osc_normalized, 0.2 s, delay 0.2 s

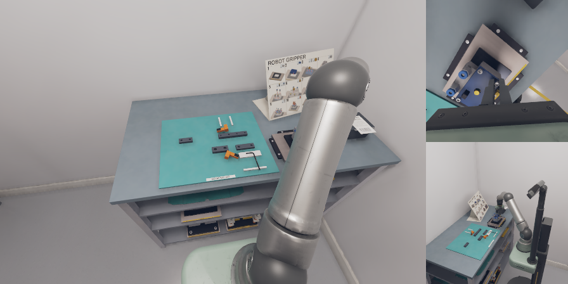R 473 -403 100, 0 0 -100, -74 -67 0, 8. Base. Head -9 49. Camera 10 138 660, 65 -10 -75, -15 -99 0

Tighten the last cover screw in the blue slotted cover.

[0.000, 0.000, 0.000, 0.000, -0.004, -0.711, 0.99, 0.000, 0.000, 0.000, 0.000, 0.000]
